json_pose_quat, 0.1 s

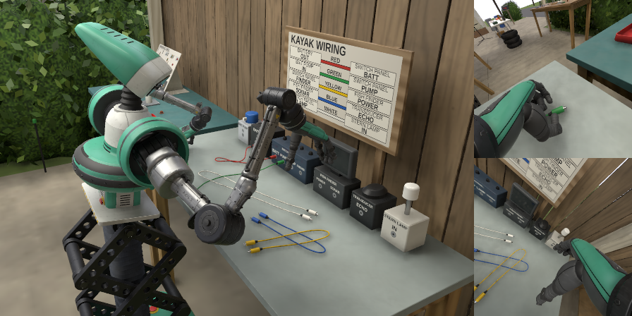R 390 -451 320, 0 0 -100, 100 0 0, 96, tips 15 -12 123, 21 106 124, 4 106 125, -13 107 122, -28 104 102. L 396 487 17, 10 36 -93, 96 -29 -1, 13, tips 17 -28 106, 17 -67 107, 7 -44 74, -10 -40 66, -21 -39 59. Base. Camera -259 -1261 805, 43 80 -42, 88 -48 -1
{"right": {"position": [0.390, -0.451, 0.320], "rotation": [0.000, -0.707, -0.707, 0.000], "gripper": 0.096, "thumb": [0.015, -0.012, 0.123], "index": [0.021, 0.106, 0.124], "middle": [0.004, 0.106, 0.125], "ring": [-0.013, 0.107, 0.122], "little": [-0.028, 0.104, 0.102]}, "left": {"position": [0.396, 0.487, 0.017], "rotation": [0.114, -0.790, -0.584, -0.150], "gripper": 0.013, "thumb": [0.017, -0.028, 0.106], "index": [0.017, -0.067, 0.107], "middle": [0.007, -0.044, 0.074], "ring": [-0.010, -0.040, 0.066], "little": [-0.021, -0.039, 0.059]}, "base": [0.000, 0.000, 0.000]}

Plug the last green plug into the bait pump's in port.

{"right": {"position": [0.390, -0.452, 0.320]}, "left": {"position": [0.397, 0.490, 0.007], "rotation": [0.115, -0.790, -0.582, -0.154], "thumb": [0.017, -0.027, 0.106], "index": [0.017, -0.068, 0.108], "ring": [-0.010, -0.041, 0.066]}}
